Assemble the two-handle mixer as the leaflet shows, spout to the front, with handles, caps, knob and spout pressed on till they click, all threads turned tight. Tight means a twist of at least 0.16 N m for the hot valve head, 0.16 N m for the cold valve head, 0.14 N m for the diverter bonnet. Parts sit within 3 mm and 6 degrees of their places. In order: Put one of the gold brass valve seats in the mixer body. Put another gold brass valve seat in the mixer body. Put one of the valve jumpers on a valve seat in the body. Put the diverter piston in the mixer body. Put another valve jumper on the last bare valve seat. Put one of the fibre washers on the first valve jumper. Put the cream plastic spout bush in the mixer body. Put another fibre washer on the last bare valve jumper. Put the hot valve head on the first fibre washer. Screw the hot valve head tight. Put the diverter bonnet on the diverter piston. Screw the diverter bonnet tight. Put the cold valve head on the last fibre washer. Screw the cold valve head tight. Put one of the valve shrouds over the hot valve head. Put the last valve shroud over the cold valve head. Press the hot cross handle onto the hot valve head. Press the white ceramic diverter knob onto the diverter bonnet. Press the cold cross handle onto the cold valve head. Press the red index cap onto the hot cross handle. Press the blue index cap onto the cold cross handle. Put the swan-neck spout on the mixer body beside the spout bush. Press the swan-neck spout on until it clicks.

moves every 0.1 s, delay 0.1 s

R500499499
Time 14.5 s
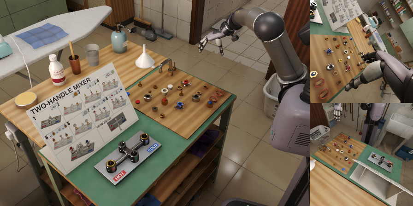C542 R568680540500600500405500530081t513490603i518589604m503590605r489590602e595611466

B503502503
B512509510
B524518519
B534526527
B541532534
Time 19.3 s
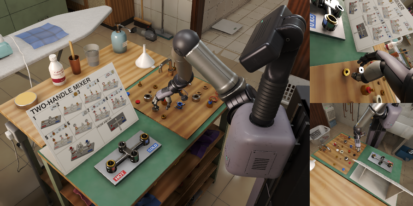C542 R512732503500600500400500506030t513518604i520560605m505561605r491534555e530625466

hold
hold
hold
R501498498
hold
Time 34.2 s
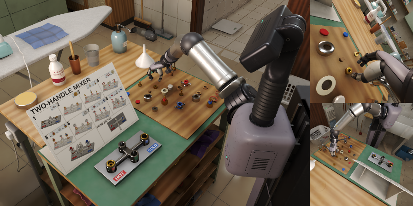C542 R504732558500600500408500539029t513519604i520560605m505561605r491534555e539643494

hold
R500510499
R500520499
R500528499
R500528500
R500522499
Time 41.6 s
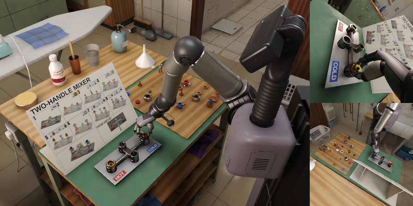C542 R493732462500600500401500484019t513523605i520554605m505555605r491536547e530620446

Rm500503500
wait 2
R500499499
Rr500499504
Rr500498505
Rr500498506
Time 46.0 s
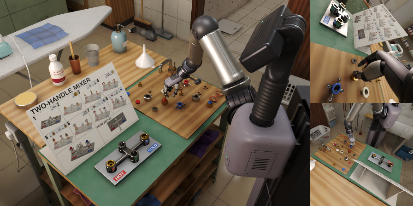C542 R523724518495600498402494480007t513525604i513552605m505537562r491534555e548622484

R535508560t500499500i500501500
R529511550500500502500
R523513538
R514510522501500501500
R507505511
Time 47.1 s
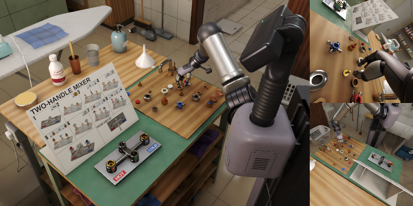C542 R537729543492600498402492479008t513525604i513554605m505537563r491534555e556636500

R500528499
R499528499
R500523499
R500515499
R500508499
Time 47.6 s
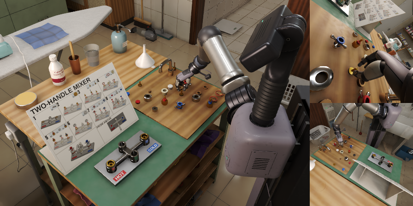C542 R537739543492600498402492479008t513525604i513554605m505537563r491534555e557642503

hold
hold
Rt500503500i500498500
Rt500504500i500497500
hold
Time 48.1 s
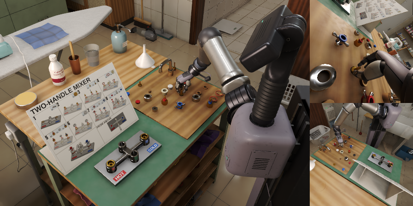C542 R537741543492600499402492479006t513526604i513553605m505537563r491534555e557643504

Rt499504500i500497500
Rt499504500i500497500
Ri500497500
Rt500504500i500496500
hold
Rt500503499i500498499m500500499
Rt501504498i501497498m500500497r500500498
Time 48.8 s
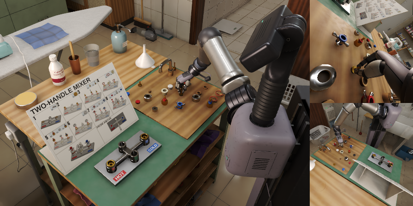C542 R537741543492600499402492479000t512531605i513548606m505537563r491534555e557643504

Rt501506498i501495498
Ri501495499m500500497r500500497
Rt500505499m500500497
hold
hold
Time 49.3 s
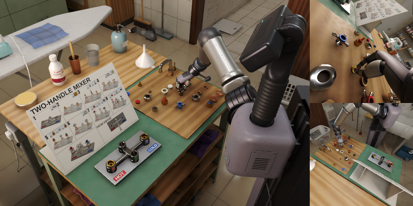C542 R537741543492600499402492479000t513533604i514548605m505537559r491534553e557643504

Rr500501499
hold
R499497499
R498485496
R494473490e495478487
R484466475500499500500e490467478
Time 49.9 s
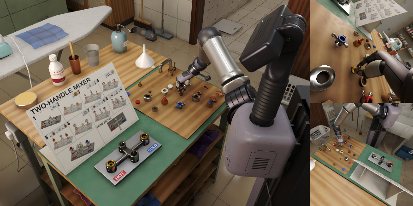C542 R537740543492600498402492479000t512532604i514548605m505537558r491535551e557642504

R474467458e486462470
R466473446e483461465
R462479440500499500500e484464463
R460483437500498500500e486469463
R460487436e487473464
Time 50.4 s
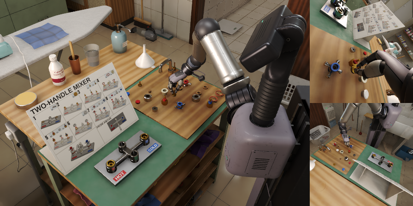C542 R526728526492600499403492479000t512532604i514548605m505537558r491535551e551628492

R460489435e489476464
R460491435499498500500e490479466
R460492435e490482466
R460493435e490485467
R460494435500498500500e489487467
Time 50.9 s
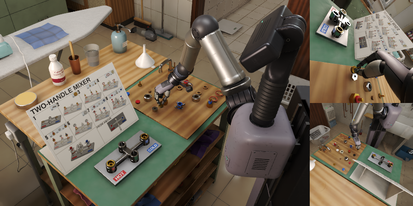C542 R509724501492600498403492477000t512532604i514548605m505537558r491535551e547618478

R460494434e489490466
R460495434
R460496434500499500500
R460497435500498500500
R460497435
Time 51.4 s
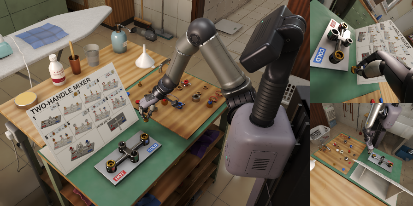C542 R493722476492600499404492475000t512532604i514548605m505537558r491535551e542614464

R459498435499498500500
R459498434
R459499434
R459499434500499501500
R460501434500498501500
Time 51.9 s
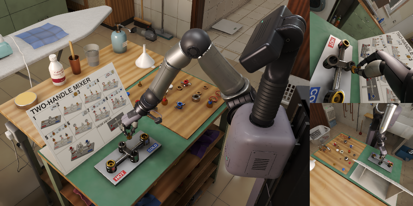C542 R478722453493600498404493473000t512532604i514548605m505537558r491535551e535615449

R461501436
R467503445e487515471
R474504456499499500500t501505499e489513477
R484503472e493509485
Re496505492
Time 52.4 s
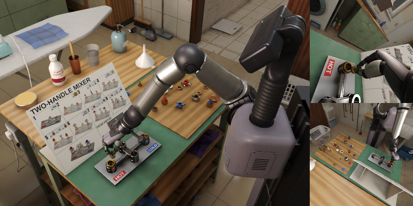C542 R463723430493600498404493471000t512532605i514548605m505537558r491535551e530620436

hold
hold
hold
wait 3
R501499501
hold
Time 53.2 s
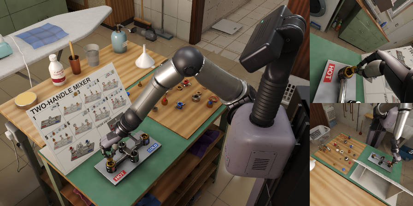C542 R461723427493600497405492471000t513532605i514548605m505537558r491535551e529622434

hold
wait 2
R501501499
R501503499
R501505499501500500500
R501506499
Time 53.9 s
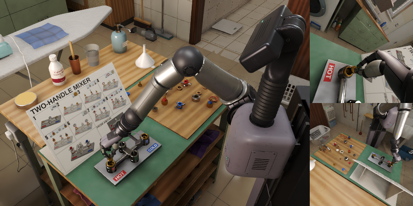C542 R461724427493600497405492471000t513532605i514548605m505537558r491535551e529622434

R500507499
R500507499
R500507500e496506498
R501507500e496505500
R501506500e496504503
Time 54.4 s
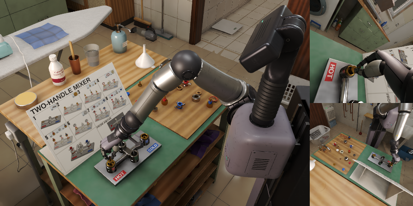C542 R461727427493600498405493471000t513532605i514548605m505537558r491535551e527624432

R501505499e497503504
R501504499
R501504499
R500503499
R500503500
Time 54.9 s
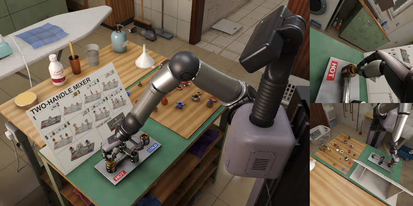C542 R461729427493600498405493471000t513532605i514548605m505537558r491535551e526625433

R500504500
R501506500
R501506499e496504500
R501504499e497503501
Re498502502
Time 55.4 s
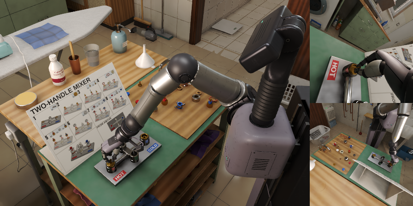C542 R461731427493600498405493471000t513532605i514548605m505537558r491535551e525627433

hold
hold
hold
Rt501503499i500497499
Rt500501500i500499500
Rt500499500i500501500
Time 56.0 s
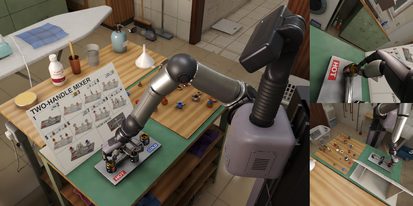C542 R461732427493600498405493471000t513532605i514548605m505537558r491535551e525627433

Rt500498500i500502500
Rt500497500i500504500
Rt500495500i500505500
Rt500494500i499504500m500500502r500499502
Ri499502500m500499503r500499503
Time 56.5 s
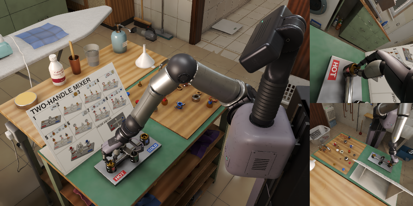C542 R461732427493600498405493471002t513530605i514551606m505537558r491535551e525627433

Rr500499504
Rt500499500m500500502
Rm500500502
hold
hold
R501484500
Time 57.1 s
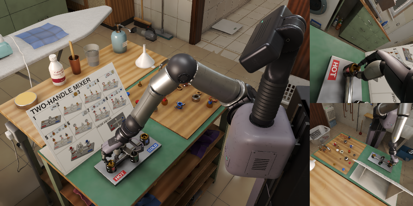C542 R461732427493600498405493471008t513524605i513554606m506536562r492533555e525627433

R502469503
R507454515500505501500
R513449529500510500500
R519452543500514500500
R523459553500515500500
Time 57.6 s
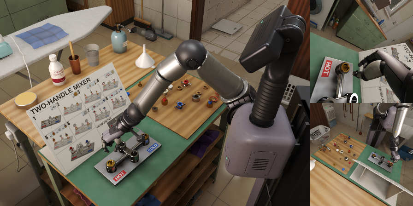C542 R462720431492600498403492475008t513524605i513554606m506536562r492533555e531619439

R526468560500516500500
R528474563500516500500
R528479565500516500500
R529482567500516499500
R529485567500516499500
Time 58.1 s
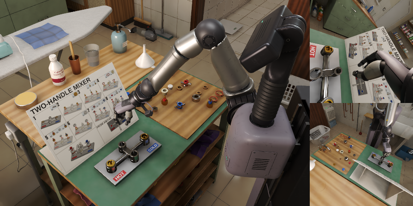C542 R472707454492600500400492496008t513524605i513554606m506536562r492533555e546608451

R529488568500516499500
R529490568500516500500
R529491566500516500500
R526493559500514500500
R522495551501512500500
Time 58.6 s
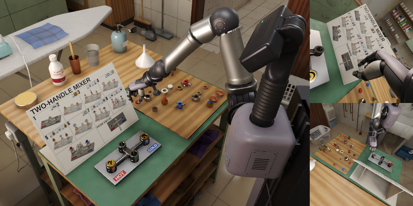C542 R484702484492600501402492520008t513524605i513554606m506536562r492533555e558606465

R518496545501511500500e515502515
R518497545501511499500e509502509
R520497550500512499500e505501506
R524498557500514500500e494500497
R527499563500515500500e480501489
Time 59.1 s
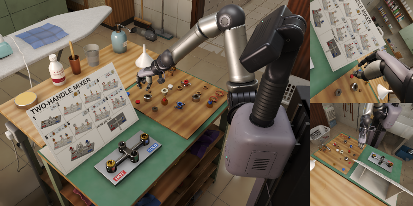C542 R492700504492600503407492535008t513524605i513554606m506536562r492533555e565607472

R528499566501516499500e467505486
R529500567501516499500e459510489
R529501568501516499500e456517496
R528501569501516500500e464521508
R528502569501516500500
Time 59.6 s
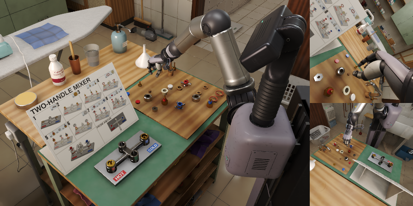C542 R504701530494600504416493554008t513524605i513554606m506536562r492533555e553609468

R529504569501516500500
R530507569501517500500
R529509569501517500500
R529511568501517500500
R528513567501516500500e497537540
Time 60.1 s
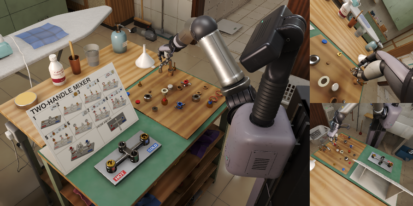C542 R515704558495600505431492572008t513524605i513554606m506536562r492533555e546619479

R528515567501516500500e500542541
R528519567501516500500e502548541
R527524565501516500500e504555540
R526531561501517500500e506562540
R522536553501516500500e509563534
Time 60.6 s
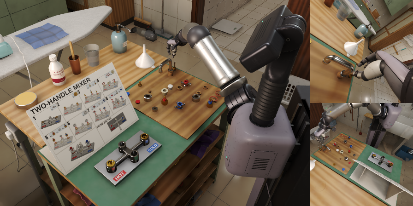C542 R526711585496600506448493585008t513524605i513554606m506536562r492533555e545636494

R517537538501514500500
R511532523501511501500
R506521511
R502510504501504501500
hold
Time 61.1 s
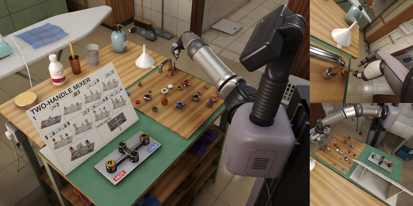C542 R531724597497600507462493592008t513524605i513554606m506536562r492533555e547656504

hold
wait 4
R500499498
R500498497
hold
hold
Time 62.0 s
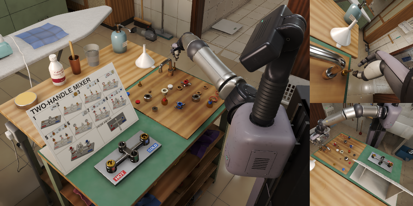C542 R531725598497600507463492593008t513524605i513554606m506536562r492533555e547657504

hold
hold
R500510501
R500521503
R501528504
R501527504
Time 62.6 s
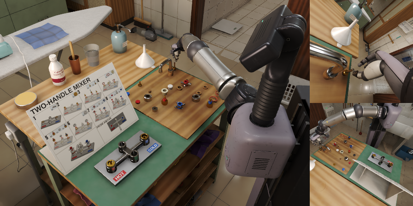C542 R531726598497600507463492593008t513524605i513554606m506536562r492533555e547659504

R501521502
R501515500
hold
hold
hold
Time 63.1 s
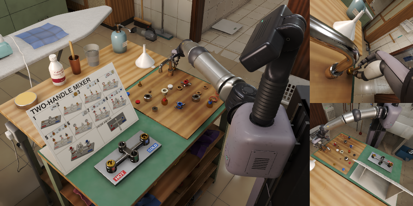C542 R531736599497600507463492593008t513524605i513554606m506536562r492533555e549666506

Rt500506500i501495500
Rt500507500i501494500
Rt500507500i501494500
Rt500507500i500494500
Rt500504500i500494500
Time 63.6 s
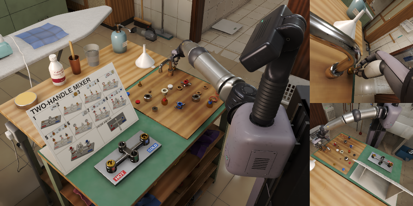C542 R531736599497600507463492593000t513530605i514549606m506536562r492533555e549666506

Rt501505498i501495498
Rt501506497i501494497m500500498r500501498
Rr500500498
Ri500497498m500500497r500500497
Ri501496498
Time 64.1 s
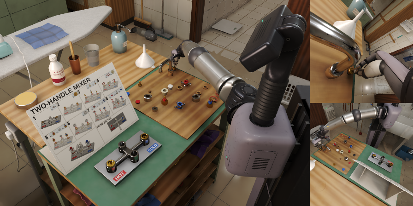C542 R531736599497600507463492593000t513530605i513547606m506536561r491534554e549666506

hold
Rt500505499m500500498r500501499
hold
R500496499
R500484499
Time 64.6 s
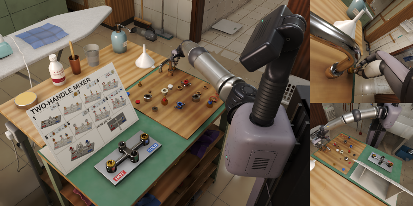C542 R531736599497600507463492593000t513531605i514548605m506536558r492534551e549666506

R500468498500499500500
R500450498500496500500
R500438497500492500500
R498432491500489500500e503457492
R494433482500487500500
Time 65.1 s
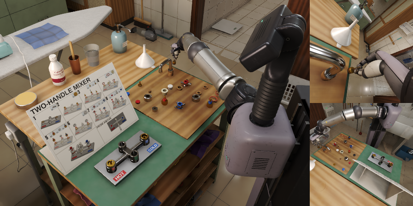C542 R531723599497600507460492591000t513531605i514548605m506536557r492535551e548658505

R488440467500487500500
R483450454500487500500
R479460443500487500500
R477468437500487500500e491447457
R475475434500487500500e494452456
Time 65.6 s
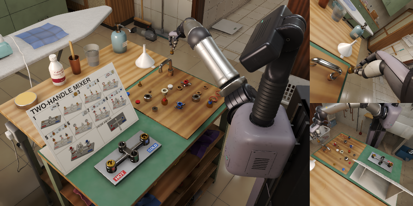C542 R526701587495600507444492583000t512531605i514548605m506536557r492535551e546637495

R474480433500486499500e497457455
R473484431500486499500
R472487430499486499500
R472490430499486500500
R472493430499486500500e502476457
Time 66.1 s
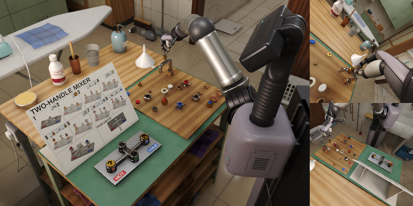C542 R516693564494600507432491572000t512531605i514548605m506536557r492535551e544619477

R472495430499486500500e504478458
R472496430500486499500e504481458
R472497430500487499500e504485459
R472499430500487500500e504488460
R473501430499487500500e504491461
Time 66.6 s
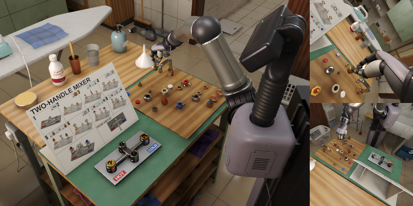C542 R505691537493600505419492558000t512531605i514548605m506536557r492535551e545611460

R473502430499486500500e503493462
R473503431499486500500e503495464
R473505431500486500500
R473507431500486500500
R474509431500487500500
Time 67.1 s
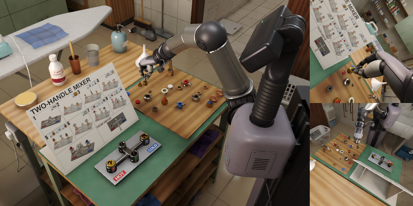C542 R492692507493600504409492541000t512531605i514548605m506536557r492535551e546608444

R474512431499487500500
R474514432499487500500e501502478
R474517433500486500500e501501487
R474519434500486500500e501500498
R475524435500486500500e495502502
